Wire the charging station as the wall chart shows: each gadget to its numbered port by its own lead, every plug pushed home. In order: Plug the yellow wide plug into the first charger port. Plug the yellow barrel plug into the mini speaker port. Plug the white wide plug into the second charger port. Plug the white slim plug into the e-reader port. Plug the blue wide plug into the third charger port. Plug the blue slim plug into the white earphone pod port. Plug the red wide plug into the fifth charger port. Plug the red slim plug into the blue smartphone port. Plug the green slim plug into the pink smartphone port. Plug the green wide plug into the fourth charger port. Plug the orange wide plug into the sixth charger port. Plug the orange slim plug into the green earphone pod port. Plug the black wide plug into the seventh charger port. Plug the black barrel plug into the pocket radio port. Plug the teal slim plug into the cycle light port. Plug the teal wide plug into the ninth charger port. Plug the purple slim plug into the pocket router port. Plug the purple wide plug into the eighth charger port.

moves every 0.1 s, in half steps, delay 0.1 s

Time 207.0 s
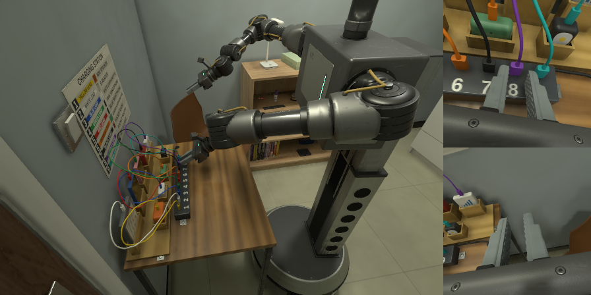C539 R451620510414550487485500599018e546564572 L449667434418557499498500600022e499591383

L543464504497538474500
L552452500496534476500
L563436490497528482500
L571428484497520487500e488436468
L569424482499514489500e493434481
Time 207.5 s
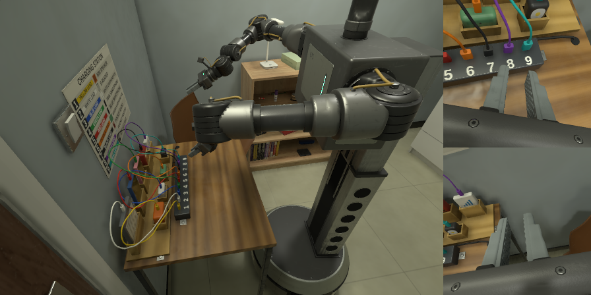C539 R451620510414550487485500599018e546564572 L460656434432571518525500597022e492575369

L558436485498510493500e496436499
L543452487497508495500e500434508
L525472492e503448513
L509488496
L502498499
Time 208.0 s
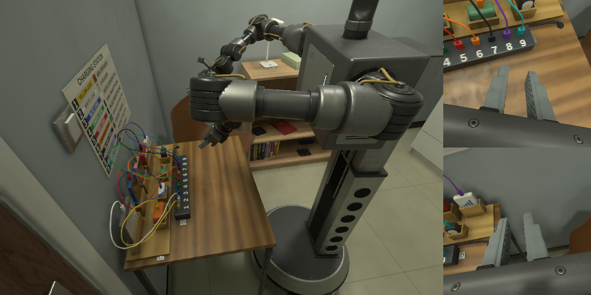C539 R452620510414550487485500599018e546564572 L474642430438575523534500594022e491559367

hold
hold
hold
hold
hold
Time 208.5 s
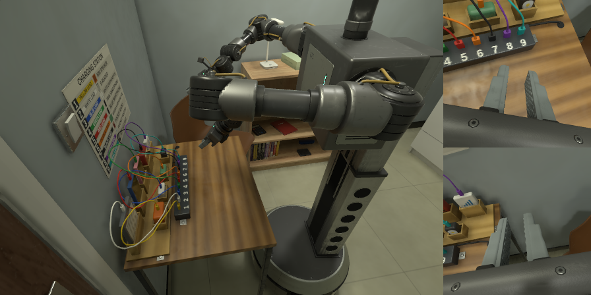C539 R452620510414550487485500599018e546564572 L474641430438575523534500594022e492558368

hold
hold
hold
hold
hold
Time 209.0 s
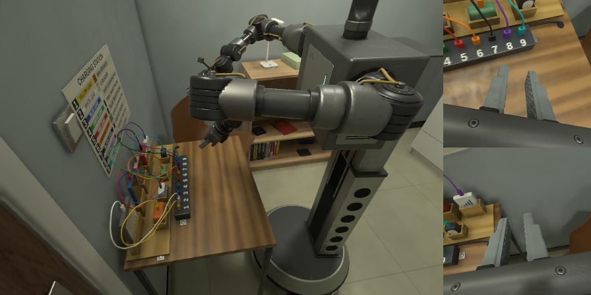C539 R452620510414550487485500599018e546564572 L474642430438575522534500594022e492558368

done
